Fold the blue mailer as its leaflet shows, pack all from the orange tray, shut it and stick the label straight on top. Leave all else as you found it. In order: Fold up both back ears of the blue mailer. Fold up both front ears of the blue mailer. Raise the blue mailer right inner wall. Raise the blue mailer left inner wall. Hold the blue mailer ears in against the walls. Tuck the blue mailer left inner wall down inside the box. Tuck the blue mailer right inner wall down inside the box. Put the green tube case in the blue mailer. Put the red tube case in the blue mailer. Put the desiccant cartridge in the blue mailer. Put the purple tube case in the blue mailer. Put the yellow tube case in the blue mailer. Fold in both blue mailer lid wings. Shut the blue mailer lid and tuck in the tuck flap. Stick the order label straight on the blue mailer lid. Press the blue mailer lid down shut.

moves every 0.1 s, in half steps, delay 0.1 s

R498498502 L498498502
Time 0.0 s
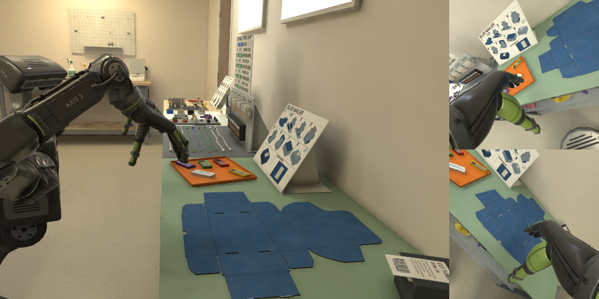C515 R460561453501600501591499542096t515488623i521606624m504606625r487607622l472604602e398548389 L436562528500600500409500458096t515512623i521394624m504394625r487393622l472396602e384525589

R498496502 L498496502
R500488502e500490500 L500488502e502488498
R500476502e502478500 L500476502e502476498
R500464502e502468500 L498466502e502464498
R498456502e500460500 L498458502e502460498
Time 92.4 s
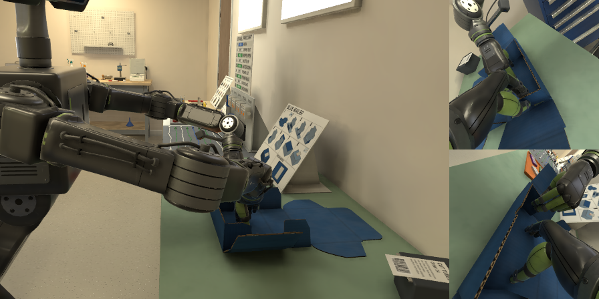C515 R516614471510599504487498599096t513489623i521606624m503607624r488607622l471605602e488547379 L503607501492600502483497598000t514461624i523449624m508448626r490457556l478458551e442547561

hold
hold
L498500500502500500500t500489496i500501499m498508496
L496490501502502500500t500499500i500500501m500501500
L498490500t500502500i500498500m500498500
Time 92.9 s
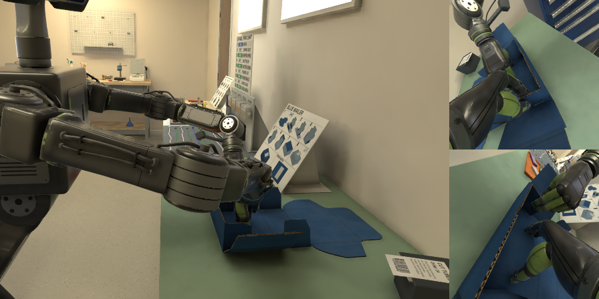C515 R516614471510599504487498599096t513489623i521606624m503607624r488607622l471605602e488547379 L503606501493600502483497599000t514462624i523448624m508447626r490457556l478458551e441546561

L502494500t500504500i500496500m501496500
L517494502501500496500t500510499i502486501m501486499r500501502l500501501
L534488507502500489500t500518500i500484501m499481499r500503503l501502505
L556482512503500485500t500513500i500485501m499484500r500502506l500501503e519488485
L573478516502500483500i499491500m498492500r500501504l501501505e528488477
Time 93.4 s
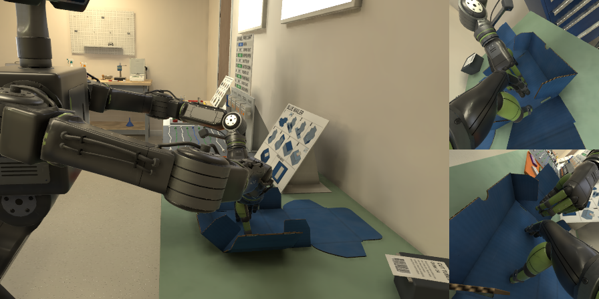C515 R516614471510599504487498599096t513489623i521606624m503607624r488607622l471605602e488547379 L511603503499600503483497599033t514478624i524432625m508429625r490460559l478460554e444545559

L584486518503500485500l501501504e541498462
L586500517i500498500r500500502e546500449
L579508515r500500502l500500502
L573514514500498502500t501500500r500500502l500500502
L560516511499498504500r500500502
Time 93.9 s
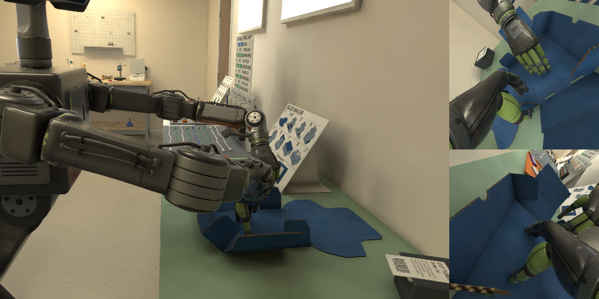C515 R516614471510599504487498599096t513488623i521606624m503607624r488607622l471605602e488547379 L534604508504600504483497598038t515480624i524427625m506426625r490460564l478461559e457545544

L545514508r500500502
L537512508500500502500r500500502
L524508505
hold
L500498502502500500500
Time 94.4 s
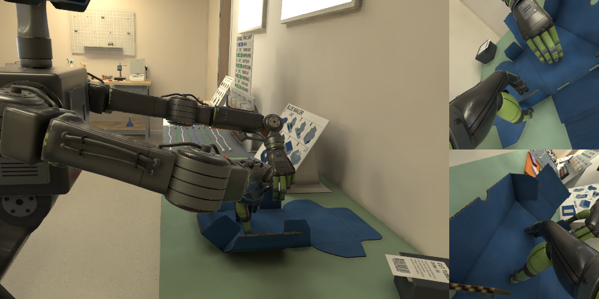C515 R516614471510599504487498599096t513489623i521606624m503607624r488607622l471605602e488547379 L541606509503600503483497599038t515480624i524427625m506426625r490460566l479461560e466545526

hold
hold
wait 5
Lt500495500i500505500m500505500
hold
Li500505500m500505500
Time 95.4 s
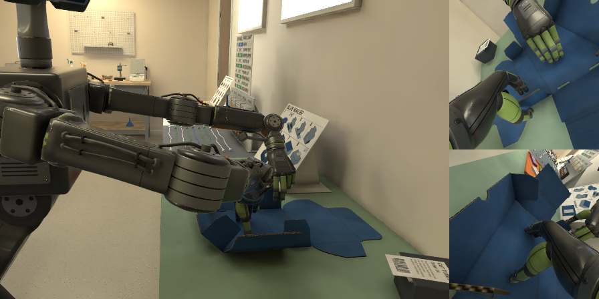C515 R516614471510599504487498599096t513489623i521606624m503607624r488607622l471605602e488547379 L541605509503600504483497598033t515477624i524430625m506429625r490460566l479461560e466545526

Lt500496500i500505500m500505500
Li500505500m500505500
Lt500496500i500505500m500505500
Lt500496500i500505500m500505500
Lt500496500i500505500m500505500
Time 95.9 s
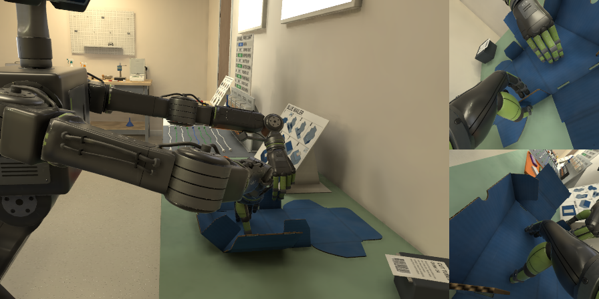C515 R516614471510599504487498599096t513489623i521606624m503607624r488607622l471605602e488547379 L541605509503600504483497598018t515471624i524438625m506438625r490460566l479461560e466545526

Lt500496500i500505500m500505500
Lt499496500i500505500m500505500
Lt499496500i500505500m500505500
Lt500496500i500506500m500505500
Lt500495500i500505500m500505500
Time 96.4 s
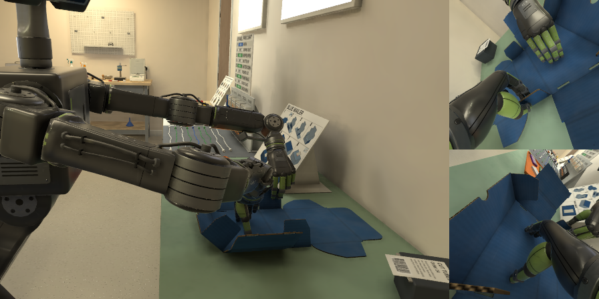C515 R516614471510599504487498599096t513489623i521606624m503607624r488607622l471605602e488547379 L541605510503600504483497598004t515465624i524446626m506446625r490460566l479461560e466545526

Lt500495500m500504500
Lt500499500m500501500
Lt501491497i498505498m499504498r500500499l500500499
Lt502483493i497509496m499508495r500500497l501500497
Lt503477490i497511495m499510494
Lt502479491r500500497l501500497
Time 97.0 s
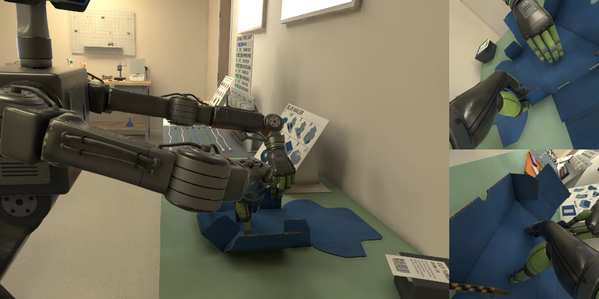C515 R516614471510599504487498599096t513489623i521606624m503607624r488607622l471605602e488547379 L541606509502600504483497598000t515462624i523449625m506449625r490460564l479461557e466545526

L496496499t502479491i497512495m499510494r500500497l501500497
L491492498r500500497
L485486499r500500497l500500498
L481482498
L477482497r500499497l500500498
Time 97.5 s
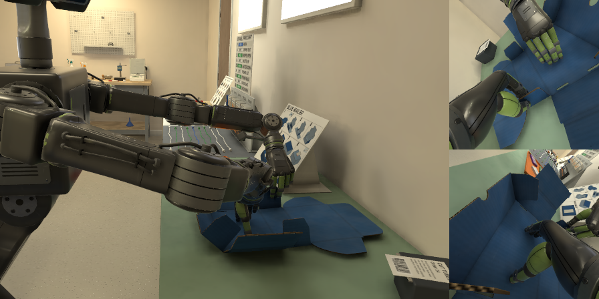C515 R516614471510599504487498599096t513489623i521606624m503607624r488607622l471605602e488547379 L538604509503600504483497598000t514462624i522449626m506449624r490460559l479461554e463545534

L470480495
L466480493501500496500
L461482492503500487500t504478491m500509496r499499499l500499499
L457486491504500481500e451494571
L454490488501500479500e447494565
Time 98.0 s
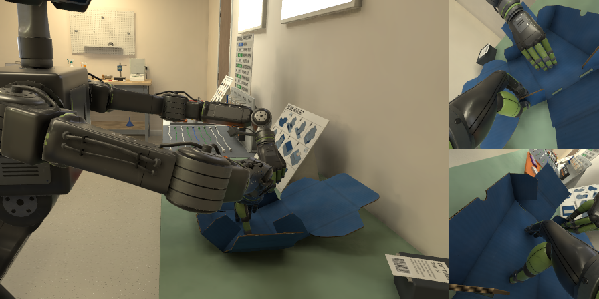C515 R516614471510599504487498599096t513488623i521606624m504607624r488607622l471605602e488547379 L532601508510599506483496598000t514462624i522449625m507450624r490459557l479460552e452544550

L454496488501500479500r500499499l500499499
L456502486503500479500
L458506485504500481500
L462512486502502483500
L464516488501502487500
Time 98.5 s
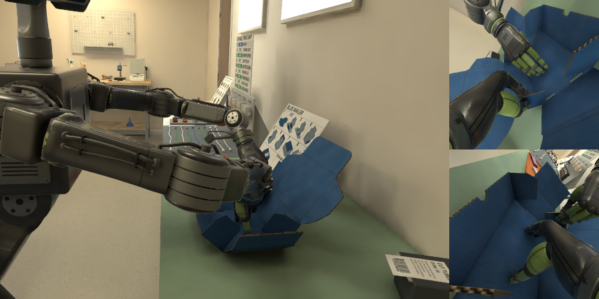C515 R515614471510599504486498599096t513488623i521606624m505607624r488607622l471605602e488547379 L522601506530595509481496598000t514462624i522449625m507450624r490458556l478459551e440544562

L466520487
L473522490
L480524492
L484530493499500506500
L493538497500500510500
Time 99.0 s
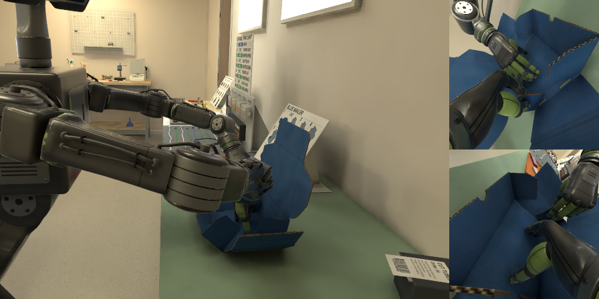C515 R515614471510599504486498599096t513488623i521606624m505607624r488607622l471605602e488547379 L516605504534593509482497598000t514462624i522449626m507450624r490458556l478459551e436546565

L500542502499500515500
L507546505500500516500
L505554505502500516500e520514481
L505556505502500516500
L503546503501500512500
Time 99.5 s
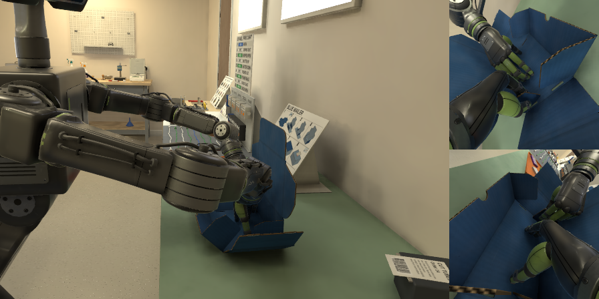C515 R515614471510599504487498599096t512488623i521606624m504608624r488607622l471605602e488547380 L516611503524597508482496598000t516462624i522449625m507451624r490457555l478459551e440548561

hold
L499542506
hold
hold
R498510490t503511503i500489502m501488501r500486500l501490505 L499538506
R495492489t503523505i500483503m501485502 L500534508
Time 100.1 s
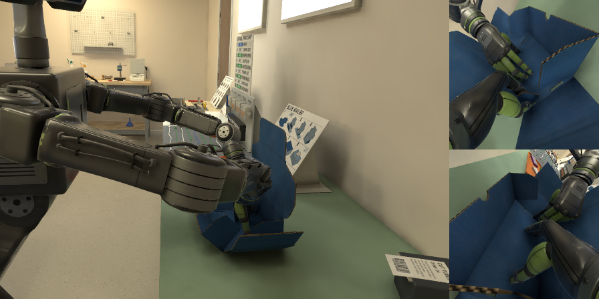C515 R515614470510599503487498599096t512490623i521604625m503609624r488603622l472603603e488547379 L516612503523597509482496598000t516463624i522450625m507452623r490457554l478459551e441548561

R493462487t503534504i500479503m501481501
R493434485t502531501i500482502m500488501r500497500l500497501
R487418478497500497500t502522498i500489500m500493500r500498500l500497501e501442469
R478420468497498495500t500478497i501508498m500496500r500496500l500492502
R506520509500500502500t499484498i501502498m500488500r500488500l500482502 L500500502500500500500
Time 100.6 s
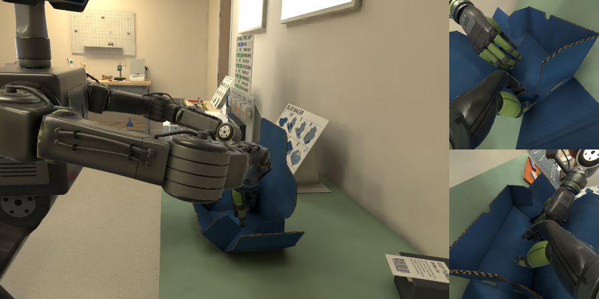C515 R511598464512599500486501599047t516523626i521583627m504587625r488592622l472591608e488536371 L516612503522597509482495598000t516463624i522450625m507452623r490457554l478459551e441548561

Rt499499498i500497498m500488500r500488500l500484501
Rt500504499i500491500m500488500r500488500l500489500
Rt500510500i500488500m500494500r500489500
Rt500503500i500495500m500496500r500495500
Rt500504500i500494500r500496500
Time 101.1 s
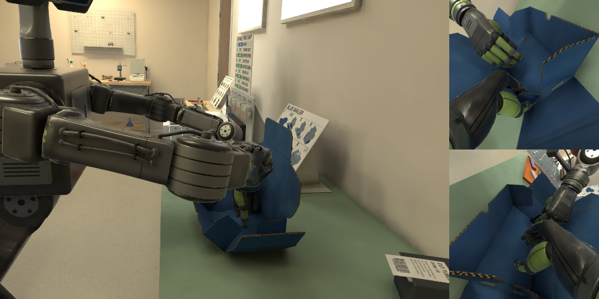C515 R513605468509600501487500599040t515519625i521575626m504573626r488574622l472574609e488541375 L517611504523597509482495598000t516463624i522450625m507452624r490457555l478459551e440548561

Rt500505498i500496499m500497499
R491482488500500498500t500501500i500498500m500499500 L496510499
R468428450500496492500t500501500 L492528502499500506500m498508495r500499500
R451386419499494488500m500501500 L488542503500500508500
R453394419499494488500 L488542503m498507496
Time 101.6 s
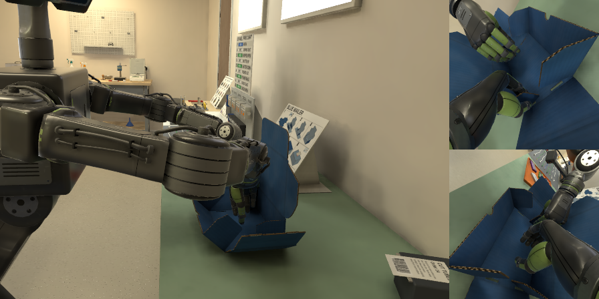C515 R509595461514599501485501599034t515522624i521572625m504571625r488572622l472574609e485533363 L517612503522597508481496598000t516463624i522450625m507452623r490456554l478459551e440549561

R463426435498494490500e466456430 L489540505502502508500
R476452456498496492500 L489540505e503512493
R484468473e480480468
R493480489e490492484
R497498497498498500500e500508498
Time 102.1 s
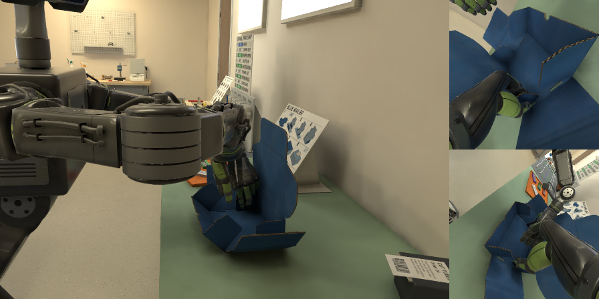C515 R502579447521598502482502598034t515522624i521572626m504571625r488572622l472574609e479526351 L517612503522597509482495598000t516464624i522451625m504453623r490457553l478459551e441549561

R500496502e500502502
hold
hold
hold
hold
